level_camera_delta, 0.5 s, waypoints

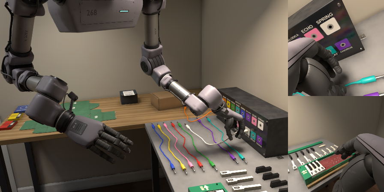R -105 344 676, 58 75 33, 68 -21 -71, 96, tips 15 -12 123, 26 105 124, 5 106 125, -16 106 122, -40 102 103. L 359 513 1015, 5 100 -6, -93 2 -36, 22, tips 15 -28 124, 22 -66 125, 5 -65 125, -11 -40 66, -27 -38 60. Base. Camera 596, -2 29 96, 100 6 0

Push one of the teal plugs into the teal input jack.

R500500500t500500500i500500500m500500500r500500500 L519526490499534500499t500500500i500500500m500500500r500501499l500500500 B500500500
